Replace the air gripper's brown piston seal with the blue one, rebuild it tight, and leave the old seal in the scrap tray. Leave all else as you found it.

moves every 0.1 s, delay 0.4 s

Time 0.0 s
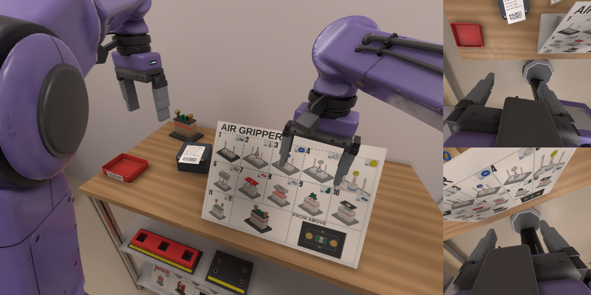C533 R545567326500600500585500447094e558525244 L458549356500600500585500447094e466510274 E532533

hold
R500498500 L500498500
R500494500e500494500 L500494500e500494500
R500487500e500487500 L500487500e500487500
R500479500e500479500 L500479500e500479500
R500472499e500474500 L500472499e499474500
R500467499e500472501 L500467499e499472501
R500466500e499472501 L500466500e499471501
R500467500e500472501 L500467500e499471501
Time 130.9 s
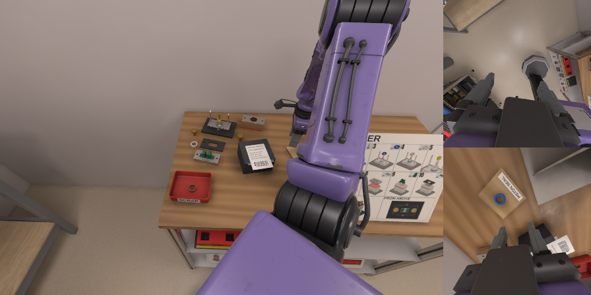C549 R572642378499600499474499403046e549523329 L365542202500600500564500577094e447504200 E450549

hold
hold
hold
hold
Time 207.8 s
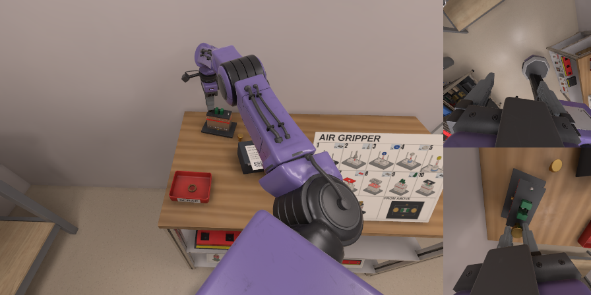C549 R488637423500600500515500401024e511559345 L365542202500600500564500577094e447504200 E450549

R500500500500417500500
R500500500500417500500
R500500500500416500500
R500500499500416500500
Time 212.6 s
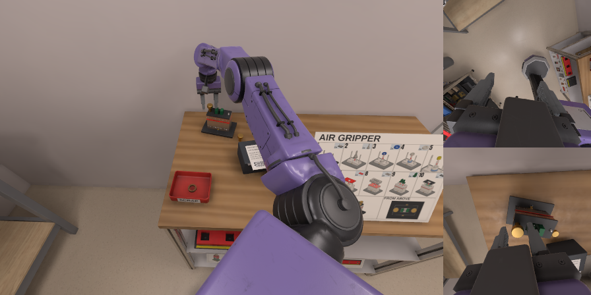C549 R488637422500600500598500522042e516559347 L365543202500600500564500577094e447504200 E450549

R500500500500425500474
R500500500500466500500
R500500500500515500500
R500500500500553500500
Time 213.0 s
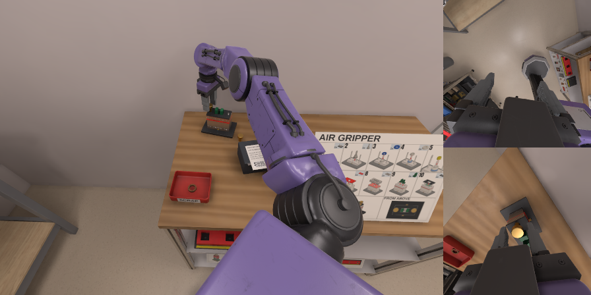C549 R488636422500600500544500590042e518559347 L365542202500600500564500577094e447503200 E450549

R500500500500573500500
R500500500500580500500
R500500500500582500500
R500500500500583500500
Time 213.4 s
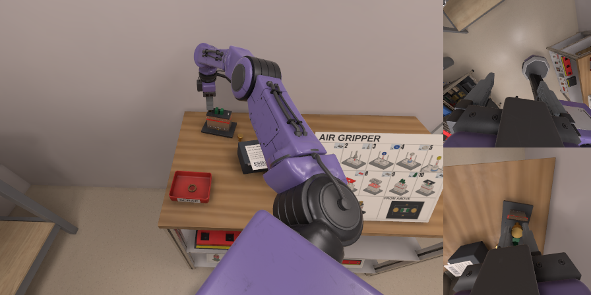C549 R488637423500600500496500600024e519560348 L365542202500600500564500577094e447504200 E450549

R500500500500583500500
R500500500500584500500
R500500500500584500500
R500500500500584500500
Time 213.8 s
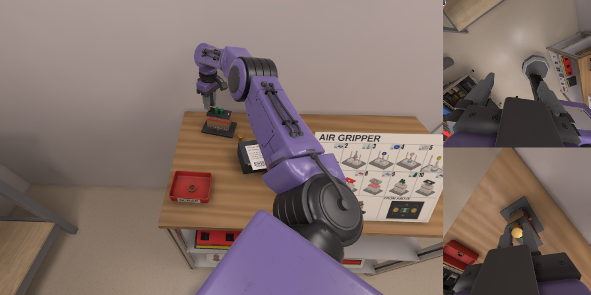C549 R488637423500600500569500572024e517559347 L365542202500600500564500577094e447504200 E450549

R500499500500584500500
R500499500500583500500
R500499500500583500500
R500499500500583500500
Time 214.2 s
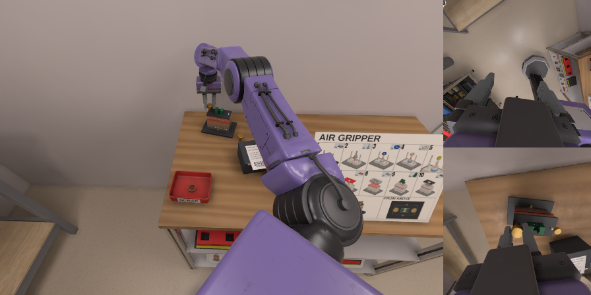C549 R488637423500600500600500491024e515559346 L365542202500600500564500577094e447504200 E450549

R500499500500575499500
R500499500500534500500
R500499500500486500518
R500499500500447500500
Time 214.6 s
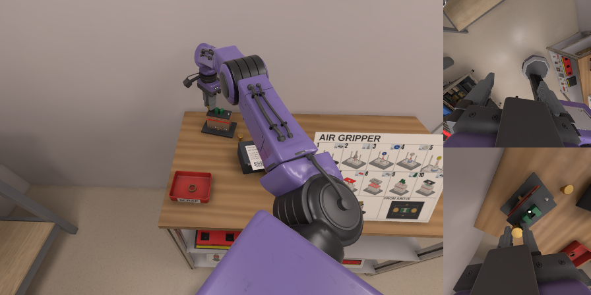C549 R488637422500600500556500417024e513558345 L365542202500600500564500577094e447504200 E450549

R500500499500427500500
R500500499500420500500
R500500500500418500500
R500500500500417500500
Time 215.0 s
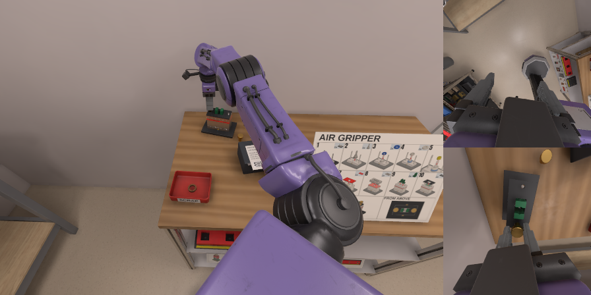C549 R488636423500600500509500400041e511559345 L365542202500600500564500577094e447504200 E450549

R501500500500417500500
R501500500500416500500
R500500500500416500500
R500499500500416500500
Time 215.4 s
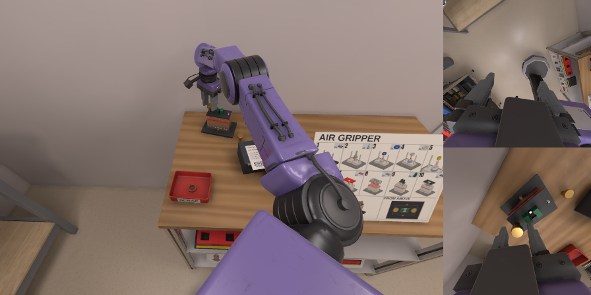C549 R488636422500600500578500437042e513558346 L365542202500600500564500577094e447504200 E450549

R500500499500417500500
R500500500500417500500
R500500500500417500500
R500500500500417500500
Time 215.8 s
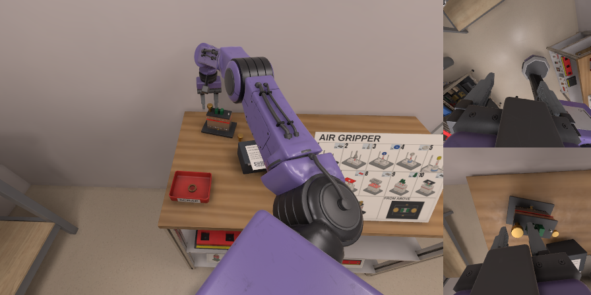C549 R488636423500600500598500522042e516559347 L365542202500600500564500577094e447504200 E450549

R500500500500425500474
R500500500500466500500
R500500500500514500500
R500500500500553500500
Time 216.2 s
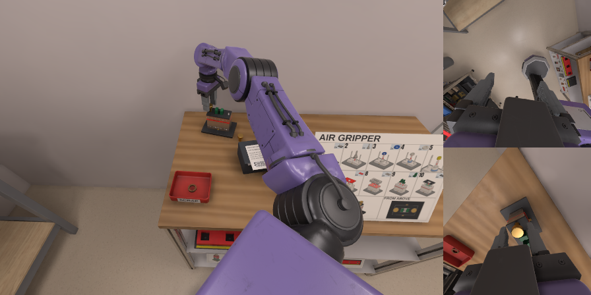C549 R488636423500600499544500590042e518560347 L365542202500600500564500577094e447504200 E450549

R500500500501573500500
R500500500501580500500
R500500500500583500490
R500499500500583500500
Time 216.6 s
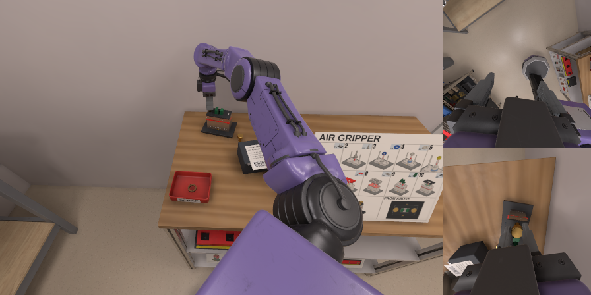C549 R488637423500600499496501600024e519560348 L365542202500600500564500577094e447504200 E450549

R500499500500583500500
R500499500500583500500
R500499500500584499500
R500499500500584499500
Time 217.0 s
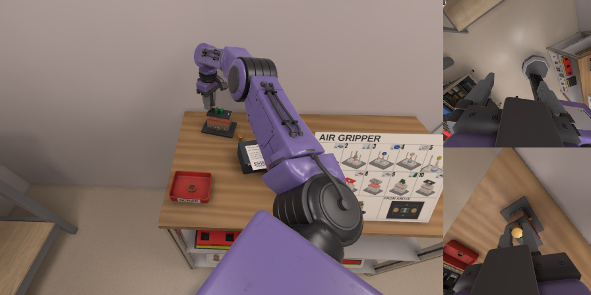C549 R488637422500600500569500572024e517559347 L365542202500600500564500577094e447504200 E450549

R500499500500584499500
R500499500500583499500
R500499500500584499500
R500499500500584500500
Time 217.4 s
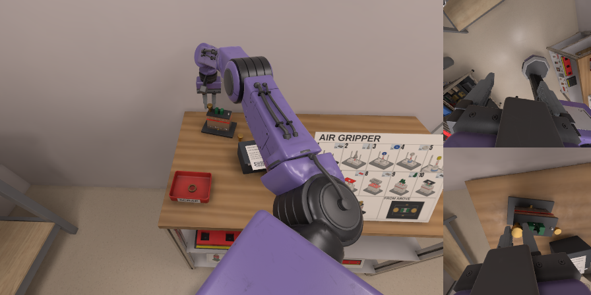C549 R488637422500600500600500492024e515559346 L365542202500600500564500577094e447504200 E450549

R500499500500584500500
R500499500500585500500
R500499500500581500500
R500499500500561499500
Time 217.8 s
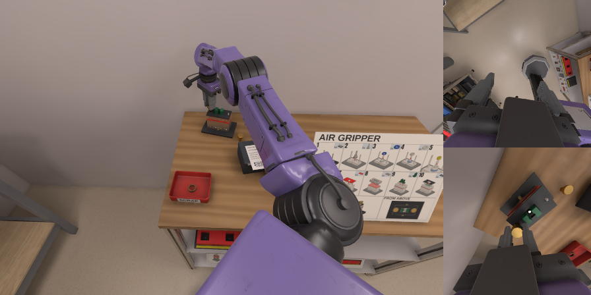C549 R488637423500600500556500417024e512559346 L365542202500600500564500577094e447504200 E450549

hold
R500500500500517500500
hold
hold
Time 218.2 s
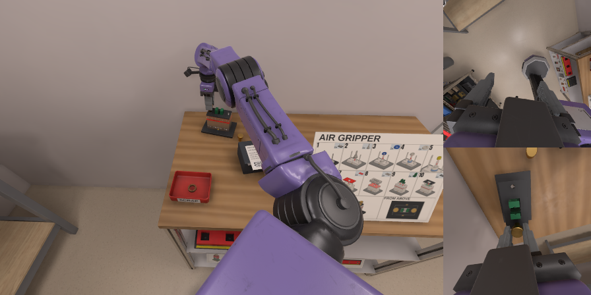C549 R488637422500600499472499404025e510559345 L365542202500600500564500577094e447504200 E450549

hold
R500500499500476500517
R500500499500451500500
R500500499500430500500
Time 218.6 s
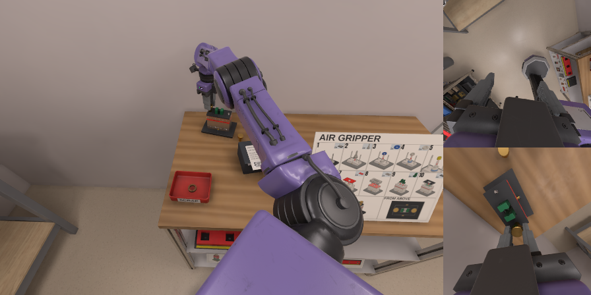C549 R488637423500600500445500417025e510560345 L365543202500600500564500577094e447504200 E450549

R501499500500422500500
R501499500500419500500
R500499500500417500500
R500500500500417500500
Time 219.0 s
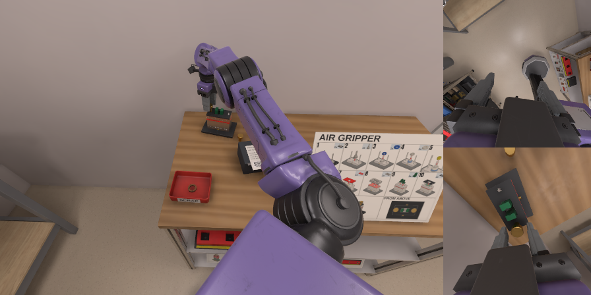C549 R488637422500600500461500408042e510559345 L365543202500600500564500577094e447504200 E450549

R500500500500424500474
R500500500500466500500
R500500500500514500500
R500500500500553500500
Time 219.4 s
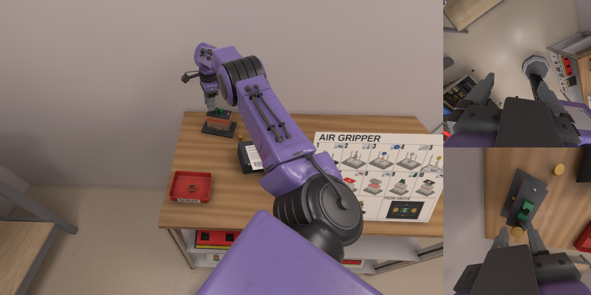C549 R488636423500600500543500410042e512559345 L365542202500600500564500577094e447504200 E450549

R500500500500573500500
R500500499500581500500
R500500499500584500500
R500500500500585500500
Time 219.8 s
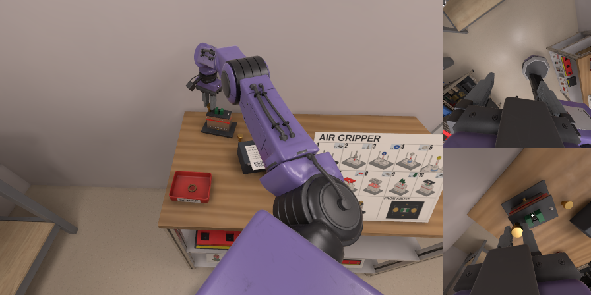C549 R488636423500600500581500442025e513559346 L365542202500600500564500577094e447504200 E450549

R500500500500580500500
R500500500500560500500
R500500500500536500500
hold
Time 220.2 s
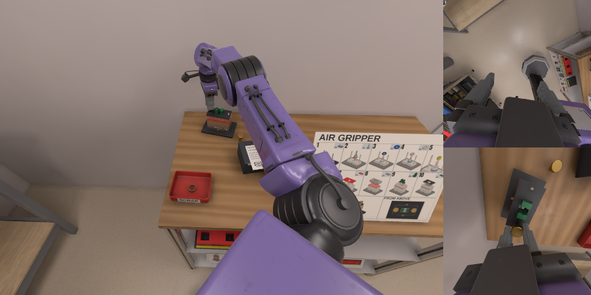C549 R488636422500600500515500401025e512559345 L365543202500600500564500577094e447504200 E450549

hold
hold
hold
R500500500500501500517
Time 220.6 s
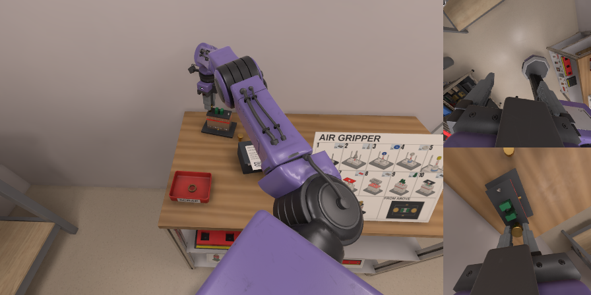C549 R488636423500600500449500414025e510559345 L365542202500600500564500577094e447504200 E450549

hold
hold
hold
R500498499
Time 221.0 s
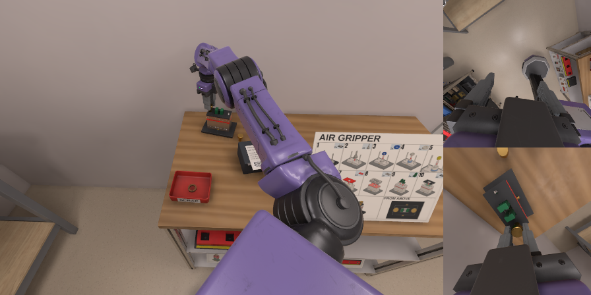C549 R488636423500600500444500417025e510560345 L365542202500600500564500577094e447504200 E450549

R500491499
R502482499500497500500
R511476493500478500500
R521476486500457500500
R532486479500439500500
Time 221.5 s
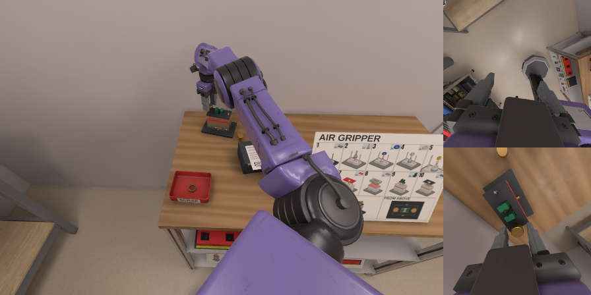C549 R488637423500600500443500418042e510560345 L365542202500600500564500577094e447504200 E450549

R540498474500431500500
R544509471500428500500
R545514470500426500500
R544517470500426500500
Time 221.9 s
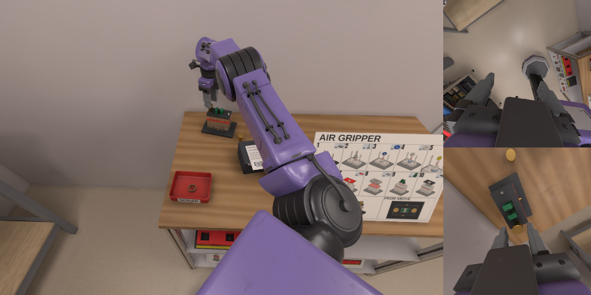C549 R491631421500600500459500409042e512552343 L365543202500600500564500577094e448503200 E450549

R543519470499425499500
R540524471499426499500e550490499
R536530474499426500500
R528539480499426500500
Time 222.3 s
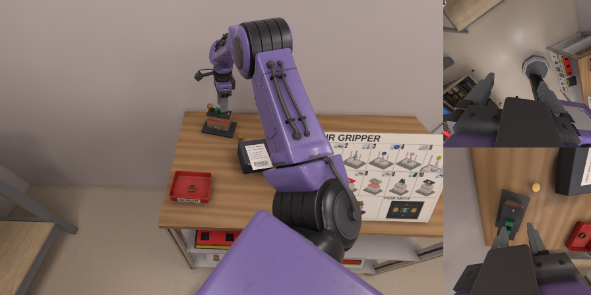C549 R503631413500600500531500405042e521538340 L365543202500600500564500577094e447504200 E450549

R520544486500428500500
R511541492500439500500
R505532496500453500500
R502520498500471500500
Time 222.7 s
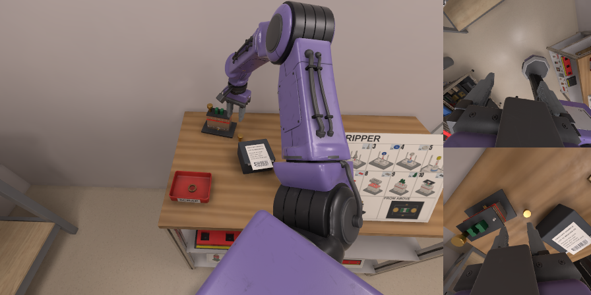C549 R517638404500600500590500456042e536534340 L365543202500600500564500577094e447504200 E450549

R501510499
hold
hold
hold
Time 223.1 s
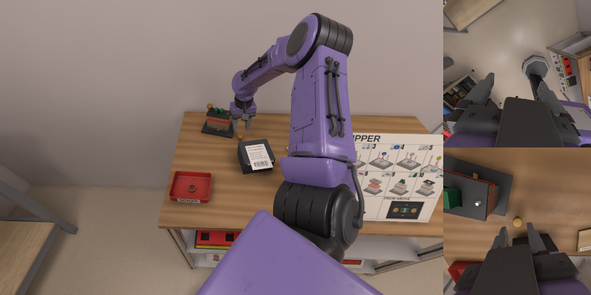C549 R521651401500600500597500523042e545540342 L365543202500600500564500577094e447504199 E450549

hold
hold
R500512500
R500523499
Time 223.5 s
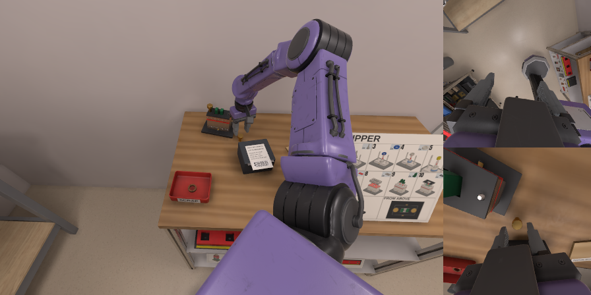C549 R522654401500600500593500536042e546542343 L365543202500600500564500577094e447504200 E450549

R501527499
R500522500
R500513500
R500506500
hold
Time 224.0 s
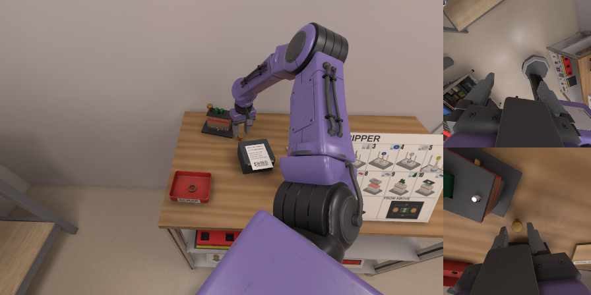C549 R522657401500600500593500536042e546544344 L365543202500600500564500577094e447504200 E450549

hold
hold
R500500500500500500474
hold
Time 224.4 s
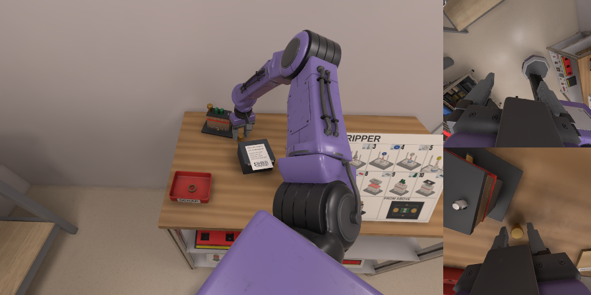C549 R522662401500600500593500536042e545548346 L365543202500600500564500577094e447504200 E450549

hold
hold
hold
hold
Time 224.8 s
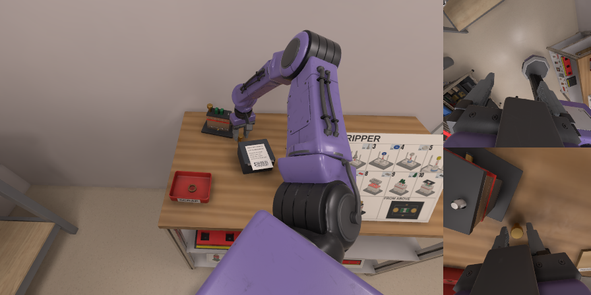C549 R522662401500600500593500536025e545548346 L365543202500600500564500577094e447504200 E450549

R500492500e505497498
R500484500500497500500
R500474500500479500500
R500467500500459500500
R500462500500443500500
R499460501500435500500
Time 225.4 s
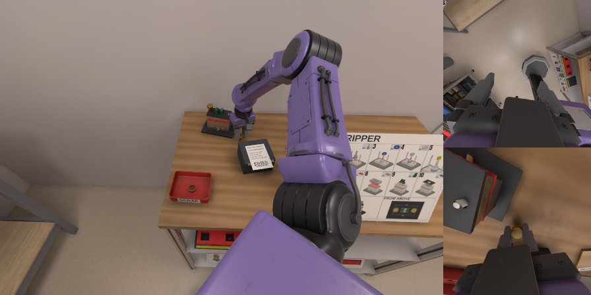C549 R522661401500600500593500536024e545547346 L365543202500600500564500577094e447503200 E450549

R497460503500432500500e532500491
R494461506500431500500
R490464512500431500500
R486468517500431500500
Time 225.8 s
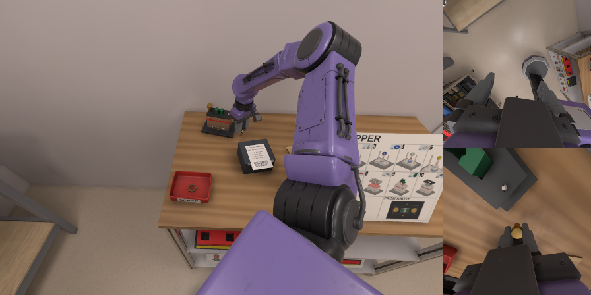C549 R522651401500600500571500571024e551544343 L365542202500600500564500577094e447504200 E450549

R482475523500431500500
R479481526500431500500
R477486529501431500500
R477489529501433500500
